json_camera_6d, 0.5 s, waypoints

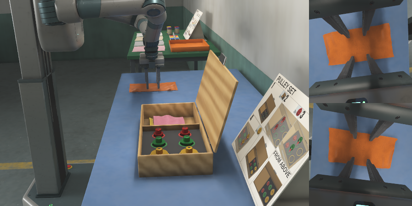R -8 -92 1927, 4 89 46, 100 -5 0, 48. L -12 -122 2018, 3 98 20, -100 4 -1, 48. Base. Camera 1379, -4 -94 -33
{"right": {"position": [-0.008, -0.092, 1.927], "rotation": [-0.022, -0.459, 0.888, 0.999, -0.047, 0.001], "gripper": 0.048}, "left": {"position": [-0.012, -0.122, 2.018], "rotation": [0.015, 0.196, -0.980, -0.999, 0.037, -0.008], "gripper": 0.048}, "base": [0.000, 0.000, 0.000]}

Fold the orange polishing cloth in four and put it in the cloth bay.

{"right": {"position": [-0.008, -0.087, 1.929], "rotation": [-0.022, -0.460, 0.888, 0.999, -0.048, 0.000], "gripper": 0.048}, "left": {"position": [-0.012, -0.114, 2.020], "rotation": [0.015, 0.196, -0.980, -0.999, 0.038, -0.007], "gripper": 0.048}, "base": [0.000, 0.000, 0.000]}
